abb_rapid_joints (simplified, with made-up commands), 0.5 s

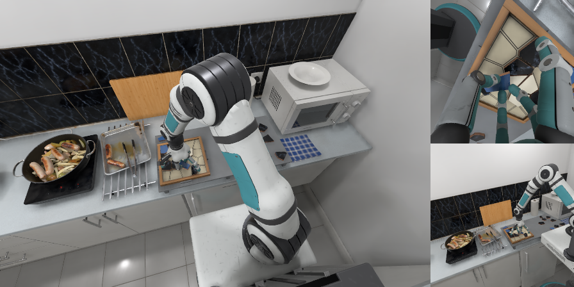R joints -28 33 115 0 32 49, 481 224 127, 0 0 -100, 94 -35 0, 23, tips 0 -19 146, 90 -29 145, 13 16 147, -12 16 147, -89 -29 145. Torso joints 861. Base. Camera 13 171 898, 57 -14 -81, -24 -97 0
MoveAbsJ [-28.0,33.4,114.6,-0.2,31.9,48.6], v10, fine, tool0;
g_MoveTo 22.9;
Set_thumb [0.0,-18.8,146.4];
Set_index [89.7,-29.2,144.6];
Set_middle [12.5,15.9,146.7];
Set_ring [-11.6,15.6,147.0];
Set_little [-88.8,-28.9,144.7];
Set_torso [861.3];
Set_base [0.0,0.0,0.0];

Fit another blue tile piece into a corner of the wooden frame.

MoveAbsJ [-35.4,36.9,109.4,0.2,33.4,96.9], v150, fine, tool0;
g_MoveTo 7.8;
Set_thumb [0.0,-12.0,143.0];
Set_index [90.7,-29.5,144.5];
Set_middle [8.2,11.0,143.5];
Set_ring [-6.6,9.3,143.4];
Set_little [-89.7,-29.2,144.5];
Set_base [0.0,0.1,0.0];
